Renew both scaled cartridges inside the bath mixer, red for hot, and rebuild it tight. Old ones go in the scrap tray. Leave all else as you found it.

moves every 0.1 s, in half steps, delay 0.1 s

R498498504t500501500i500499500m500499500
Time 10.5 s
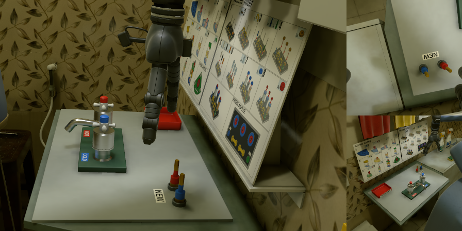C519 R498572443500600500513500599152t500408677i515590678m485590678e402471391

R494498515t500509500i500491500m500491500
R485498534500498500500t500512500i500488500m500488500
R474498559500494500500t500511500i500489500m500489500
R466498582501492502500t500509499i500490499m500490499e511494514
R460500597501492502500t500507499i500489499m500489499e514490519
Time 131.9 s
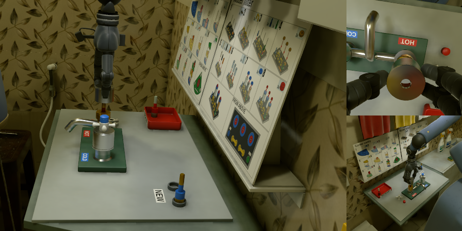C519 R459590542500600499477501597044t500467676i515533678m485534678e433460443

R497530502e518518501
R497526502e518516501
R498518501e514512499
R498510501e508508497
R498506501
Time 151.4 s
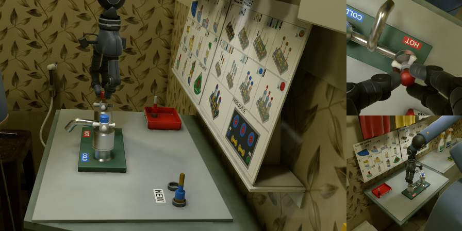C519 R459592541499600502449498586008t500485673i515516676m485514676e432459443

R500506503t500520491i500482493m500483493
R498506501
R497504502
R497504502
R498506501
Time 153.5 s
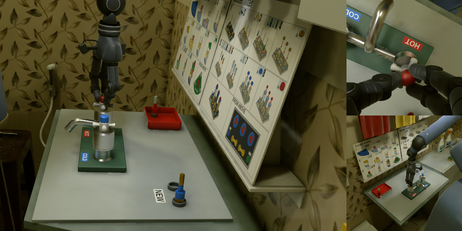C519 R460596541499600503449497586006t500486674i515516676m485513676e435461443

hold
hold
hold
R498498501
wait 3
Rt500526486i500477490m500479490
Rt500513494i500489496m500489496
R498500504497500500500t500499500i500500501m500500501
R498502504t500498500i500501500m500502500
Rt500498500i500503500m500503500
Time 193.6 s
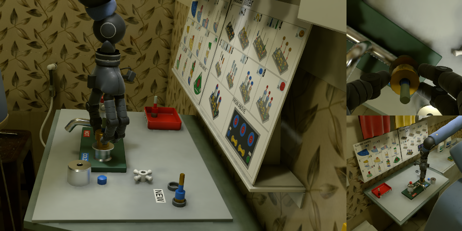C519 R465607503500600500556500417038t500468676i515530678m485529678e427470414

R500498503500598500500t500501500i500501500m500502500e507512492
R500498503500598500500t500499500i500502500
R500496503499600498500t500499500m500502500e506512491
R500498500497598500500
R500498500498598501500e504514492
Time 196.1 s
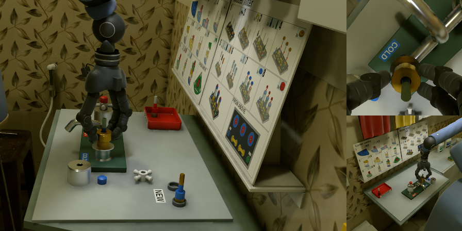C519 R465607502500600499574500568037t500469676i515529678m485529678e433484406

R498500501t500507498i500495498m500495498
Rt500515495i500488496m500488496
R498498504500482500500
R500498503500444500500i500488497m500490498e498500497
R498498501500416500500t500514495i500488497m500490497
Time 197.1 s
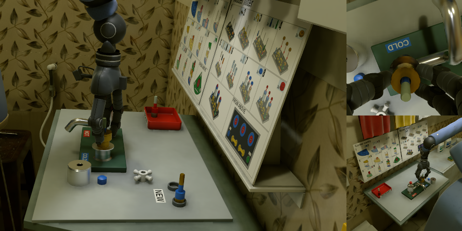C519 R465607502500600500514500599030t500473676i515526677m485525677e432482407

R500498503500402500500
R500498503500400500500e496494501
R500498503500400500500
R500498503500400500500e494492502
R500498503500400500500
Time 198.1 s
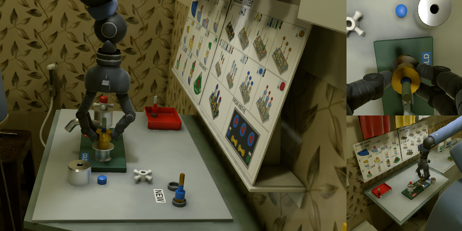C519 R466607503500600500401500490030t500473675i515527678m485525677e430477410

R500498503500400500500
R498498501500402500500e494490502
R500498500500402500500
R500498503500400500500e497492502
R500498503503400500500e493492500
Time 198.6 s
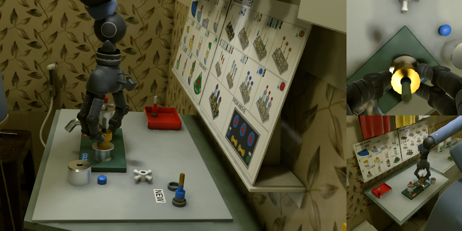C519 R465607503500600499448499415030t500473675i515526678m485525677e429474412

R500498500503402500500
R500498500500402500500e494492502
R501498502500400500500
R500498503500400500500e495492504
R501498502502400499500
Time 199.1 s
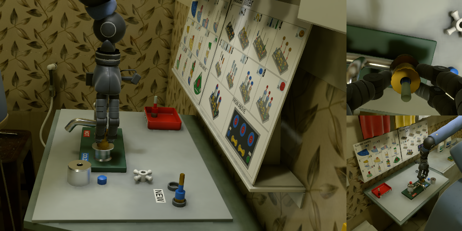C519 R465607503500600499535500406030t500473675i515526677m485525677e427471414

R501498502502400499500e492490503
R501498502500424500500
R501498502500462500500
hold
hold
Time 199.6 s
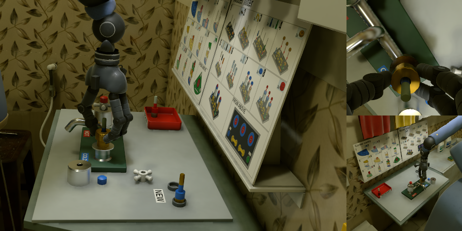C519 R465607503500600499588500453030t500472675i515526677m485525677e426468415

R498498501500500500500
hold
hold
hold
R498498501500500500500
hold
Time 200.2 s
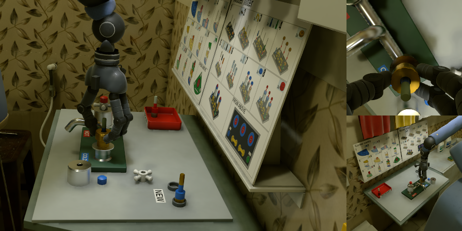C519 R464607503500600500589500454030t500472675i515526677m485525677e425468415

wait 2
Rt500520493m500486496
R500498503500504500500t500510497i500492498m500493498
R501498504500506500500t500499500i500500501m500500501
R501498504500506500500t500498500i500502500m500502500
R501498504500510500500t500498500i500503500m500503500
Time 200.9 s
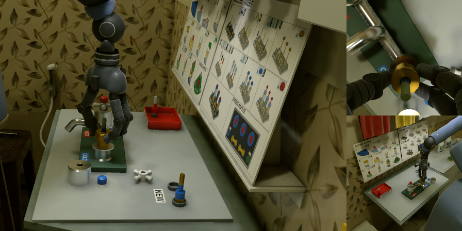C519 R465607503500600500588500452033t500471676i515527678m485526678e425468415

R501498504500542500500t500499500
R500498503500578500500e505510494
R500498503499596498500
R500496503497600500500
R500496503500600500500e506516491
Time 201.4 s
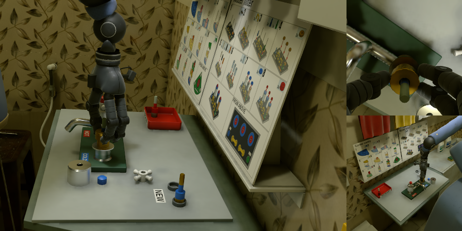C519 R465607503500600500556500417037t500469676i515529678m485529678e427470414

R500498503500598500500i500501500m500501500
R498498501499598498500m500501500e506514491
R500498503499600498500m500501500
R500496503500600500500i500501500m500501500e503512490
R501496502500598500500t500499500m500501500
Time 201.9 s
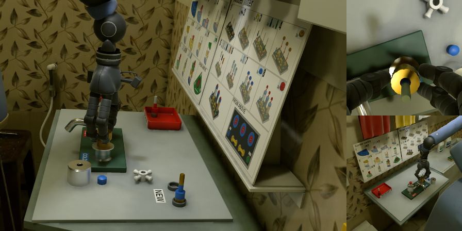C519 R465607503500600500468500405038t500469676i515530678m485530678e428473412

R500496500499598498500
R498498501499600498500i500501500m500501500e506514491
R498498501498598501500
R498498501498598501500e504512492
R500498500500598500500
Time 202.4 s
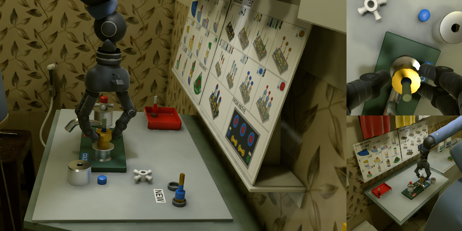C519 R466607503500600500406500467040t500468676i515531678m485531678e429476410

R498496501499600498500e502512489
R497496500499600498500
R497498500499598498500e504510492
R497498500500598500500
R497496502500600500500e504512492
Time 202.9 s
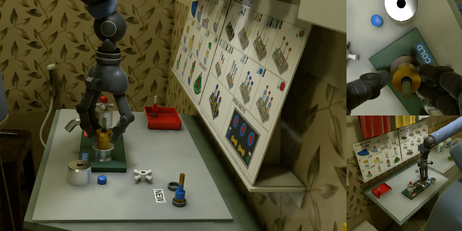C519 R466606502501600500421501561040t500468676i515531678m485531678e430479408

R497498502498598501500
R496496501498598501500e504512492
R496498501500600500500
R497498502499598498500e502512489
R497498502499598498500
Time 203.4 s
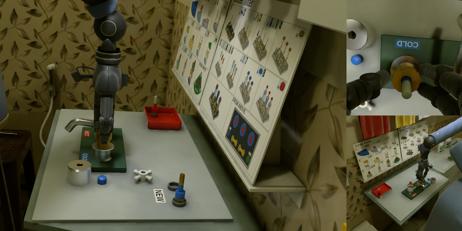C519 R465606502500600500491500600041t500468676i515531678m485531678e431481407

R495496504500598500500i500499500e501510494
R495498504500600500500t500504500i500495500m500496500
R498496504500598500500e502510493
R498498504500580500500i500495500m500496500
R498498504500542500500t500499500i500501500m500496500
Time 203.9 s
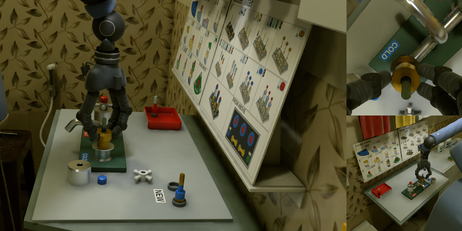C519 R465606502500600500573500568036t500470676i515528678m485529678e432483406

Rt500499500i500501500m500496500
R498498501t500507498i500494498m500495498
R498500501500482500500t500515496i500487497m500490497
R498498501500446500500t500512497i500490498m500492498
R500498500500416500500t500512497i500490498m500491498e495492504
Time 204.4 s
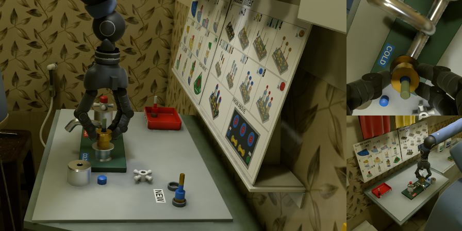C519 R465606503500600500582500557032t500471676i515526678m485526677e432484405

R500498500500406500500t500514496i500489497m500489497
R500498500500406500500t500517494i500485495m500486495
R500498500500404500500t500520493i500484495m500485495e497494502
R501498502500404500500t500522492i500482494m500483494
R501498502500404500500t500521492e496490505
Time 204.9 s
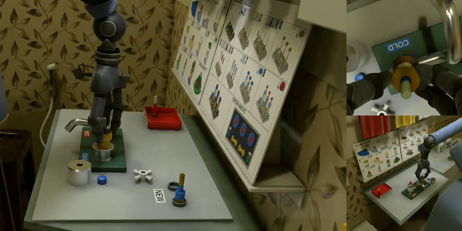C519 R465606502500600500514500599031t500473676i515526678m485526677e431482406

R501498502500402500500
R500498503500402500500e495492504
R500498503500402500500
R500498503500400500500e495492504
R500498503502400499500
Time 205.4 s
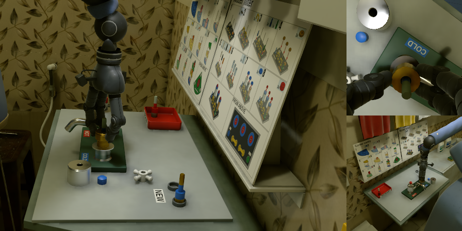C519 R465606502499600500431500573030t500473676i515526678m485526677e430479408

R500498503502400499500e494492502
R500498503500400500500
R500498503500402500500e498490507
R500498503500400500500
R500498503500400500500e495492504
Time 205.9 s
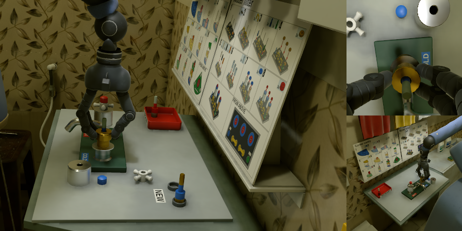C519 R466606503500600500401500490030t500473676i515526678m485526677e429476410

R500498503500400500500
R500498503500400500500e494492502
R500498503500402500500
R498496501500402500500e493490500
R498494501501400502500
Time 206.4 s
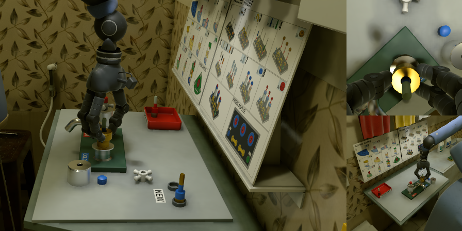C519 R465606503500600499448499415030t500473676i515526678m485526677e428473412

R498494501501400502500e491488502
R498494501502400499500
R498494501502400499500e490488503
R498494501500402500500
R498494501500402500500e491488504
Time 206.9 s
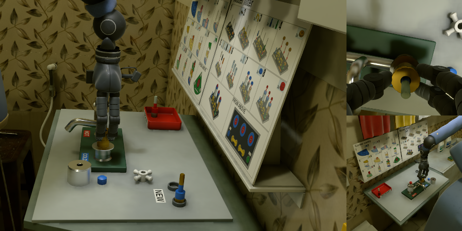C519 R465606503500600500536500407030t500473676i515526678m485525677e426470413

R498494501500400500500
R498494501500422500500
R498496501500462500500
R498496501500490500500
hold
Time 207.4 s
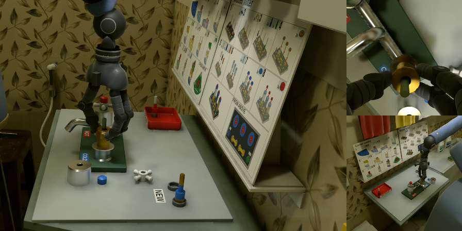C519 R465605503500600500588500453030t500473676i515526678m485526677e425468415

hold
R498484504
R498470504500506500500e483486498
R500460503500534500500e478484494
R500454503499566498500e483496488
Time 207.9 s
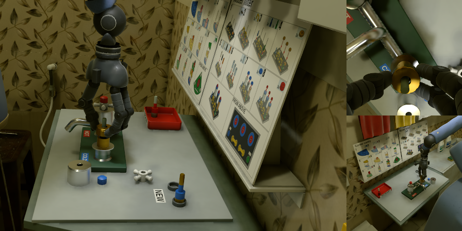C519 R465602503500600500588500452030t500473676i515526678m485526677e423466415

R500452503499586498500e492510479
R501450504500594500500e491508482
R514456509500600500500e498502494
R526464515498604501500e509502508
R537480523498604501500e523508518
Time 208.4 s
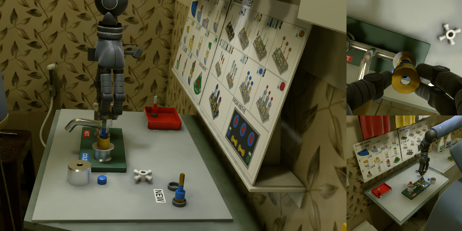C519 R466590504500600500530500405030t500473676i515526678m485526677e419465412

R542494523499604498500e533516518
R544506522499602498500e539524516
R540514520499602498500e541528515
R536524518499602498500i500481493e542532513
R533528518499600498500e543536508
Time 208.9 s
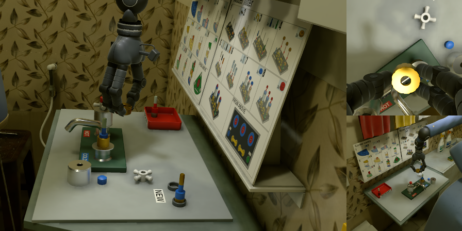C519 R477590509500600500440499420030t500473676i515526678m485526677e428469417

R528532514499598498500e542540506
R524536512499598498500e540542503
R521538512499598498500e537542500
R517538510499598498500e536544498
R513540508499598498500e534546495
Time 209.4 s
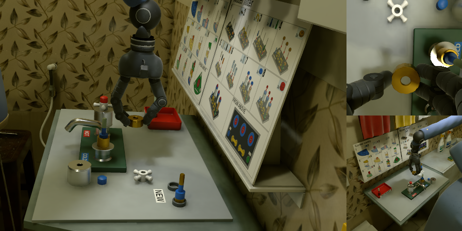C519 R485599512500600500400500499030t500473676i515526678m485526677e439479420

R509542506499598498500e531546495
R509544506499598498500e528544494
R506544505499600498500e528548494
R504544505499598498500e528550491
R501544504500586500500e526548491
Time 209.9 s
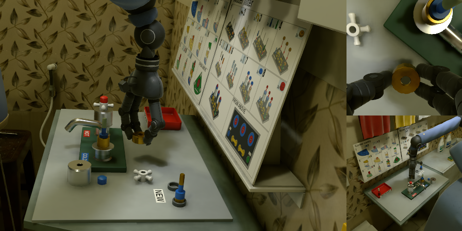C519 R488612513500600499438500578030t500473676i515526678m485526677e447491419

R501546504500568500500e522544493
R500540503499542498500
R498528501499518498500t500520493i500482494m500484495
R498514501t500510497i500491497m500492498
Rt500499500i500500501m500500501
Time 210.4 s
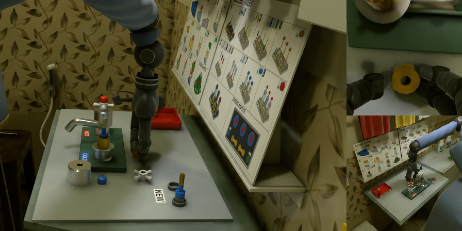C519 R489623513500600499485501599030t500473676i515526678m485526677e453500419

Rt500499500i500502500m500502500
Rt500498500i500503500m500503500
Rt500498500i500504500m500504500
Ri500503500m500503500
Ri500503500m500503500
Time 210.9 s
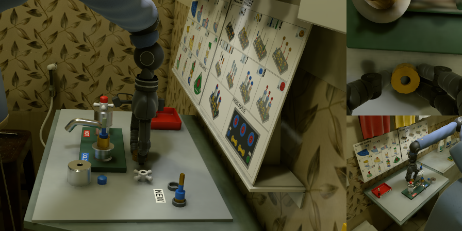C519 R489624513500600499485501599037t500469676i515529678m485529678e453501419

hold
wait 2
R500482503i500499500m500500499
R497464502t500503500i500497500m500497500
R492446499503500500500t500506500i500494500m500494500
R484434495506500501500t500505499i500497499m500497500e466472471
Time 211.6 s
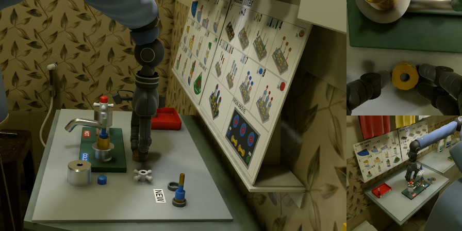C519 R489620513500600499485501599038t500469676i515530678m485530677e452499419

R465426486508500501500t500502500i500498500m500499500e453472453
R447424479508500501500t500504501i500496501m500497501e442474439
R436428471510500503500t500503501i500497501e435482429
R430432470510500503500t500504500i500496500e432486429
R431442471510500503500t500501500i500499500m500499500e433492430
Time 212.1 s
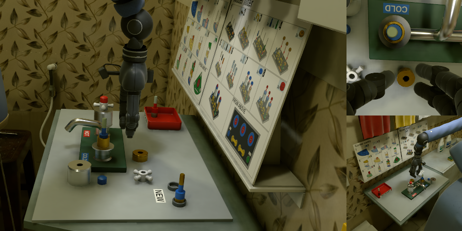C519 R479602509500600507485493599027t500475677i515525678m485525678e438491406

R437450475507500502500t500510497i500492498m500493498
R449464478505500504500t500501500i500497500m500497500
R462476486505500504500t500506498i500495498m500494498
R481488494t500496502i500501501m500500501
R493496500t500497501
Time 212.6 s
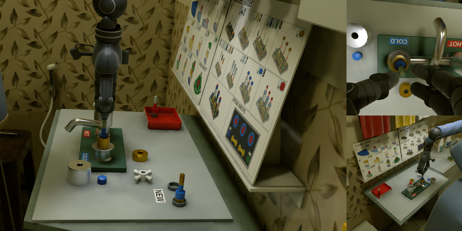C519 R464591502499599514485486598016t500481676i515519677m485520678e424490391

hold
hold
R496512501
R494528499
R496542501
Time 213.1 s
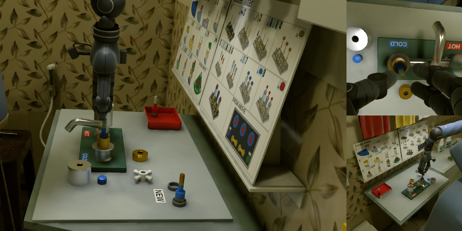C519 R463592502498599514485486598020t500478677i515520678m485520678e423490391

R497546502t500504500i500495500m500495500e513524498
R497538502t500505500
R497522502t500505500i500494500m500494500
R497508502t500505500i500494500m500494500
Rt500505500i500494500m500494500
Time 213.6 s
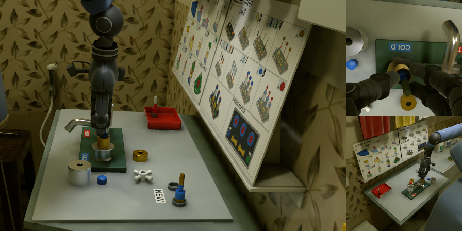C519 R463602502498599514485486598011t500482677i515516678m485516678e427495390

Rt500505500i500494500m500500499
Rt500505500i500494500m500500499
Rt500505500
R500496503t500505498i500496498m500494498
Rt500516491i500487493m500483493
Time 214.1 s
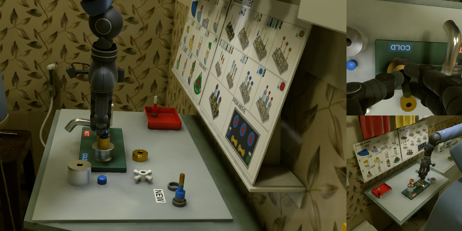C519 R463602502498599514485486598001t500488677i515508679m485516678e427496390

Rt500526485i500480489m500475489
Rt500527483i500481489m500474488
Rt500526484i500483491m500474488
hold
R498494501
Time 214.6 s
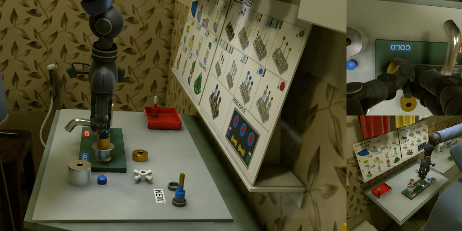C519 R463602502498599514485486598000t500492675i515501674m485514678e427496390

Rt500521489i500488494m500477490
Rt500516492i500492496m500481492
R498494501t500511495i500496498m500485494
R498492501
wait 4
R498492501
hold
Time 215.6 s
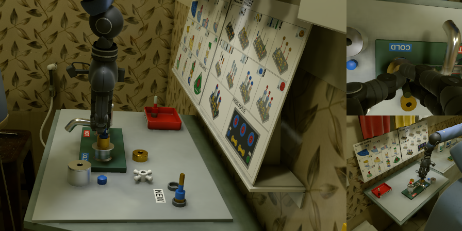C519 R463602502498599514485486598000t500491675i515501675m485514678e427495390

Rt500514493i500493497m500483493
R500492503t500518491i500490495m500480491
Rt500521489i500488494m500477490
Rt500524486i500486492m500475487
Rt500527484i500484491m500472486
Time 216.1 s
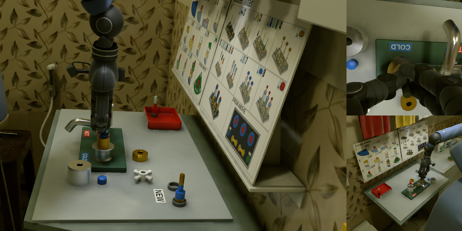C519 R463602502497599514485486598000t500491675i515501675m485513679e427495390

Rt500529482i500482489m500470484
hold
R498490501t500529482i500482490m500469484
R498486501
R497480502
R497478502
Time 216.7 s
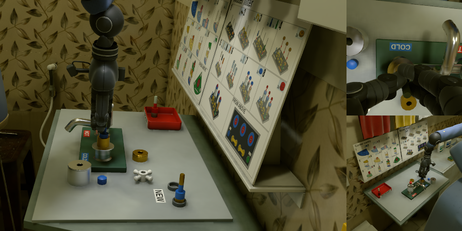C519 R463601502498599514485486598000t500492675i515500674m485513679e427495390

R498476501
R500470503
R500468503
R497470502
R497478502
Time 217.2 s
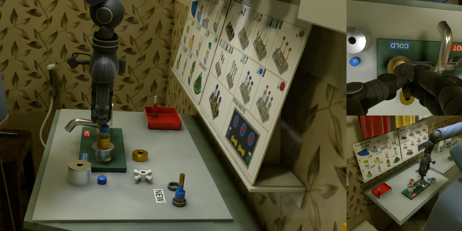C519 R463595502498599514485486598000t500492675i515499674m485513678e425493390

R498486501
hold
R500500503
hold
hold
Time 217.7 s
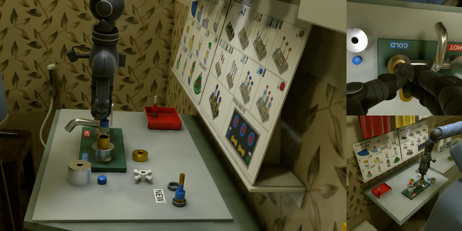C519 R463593502498599514485486598000t500492675i515499674m485513678e424492390

hold
hold
R497498502
R497500502
Rt500528483m500469483
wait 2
R500484503500500497500t500524487i500485492m500473486e488490497
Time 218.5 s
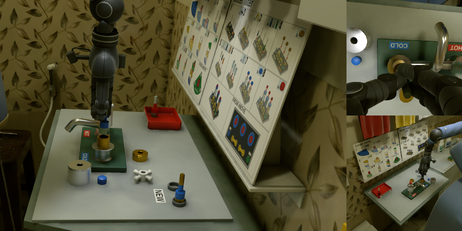C519 R463593502498599514485486598000t500492675i515499674m485513678e424492390

R500474507501500494500t500521489i500488494m500475488e487486500
R505480524500500493500t500518491i500490495m500477489e503490510
R514496542501500494500t500517492i500491496m500479490e525496527
R525508564501500494500t500516493i500492496e543498545
R531510579501500494500t500515493i500493496m500480490e555496561
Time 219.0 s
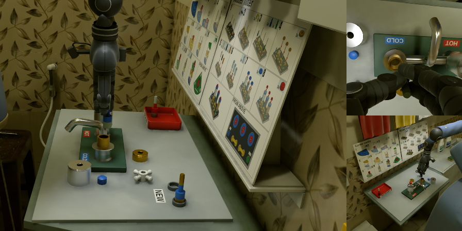C519 R465591506502599514485486598000t500491675i515500675m485513678e425489394

R535512591501500494500t500514493m500480491e562498571
R535512594501500494500m500481491e560498575
R536514595501500494500t500514494i500494497e560504577
R536514595t500513494e560506580
R536514595e555508581
